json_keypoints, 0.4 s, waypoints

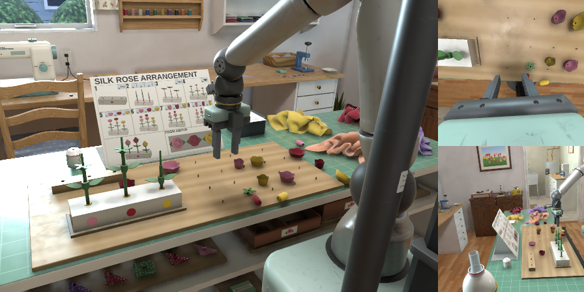R 391 152 150, 0 1 -100, 13 -99 -1, 46. Camera -359 564 526, 82 -43 -39, -45 -89 3
{"arm": {"points": [391.7, 151.4, 270.2, 387.2, 185.1, 150.4, 395.8, 119.4, 149.9]}}

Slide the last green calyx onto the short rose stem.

{"arm": {"points": [382.2, 85.1, 205.7, 376.6, 117.8, 85.7, 387.9, 52.5, 85.7]}}
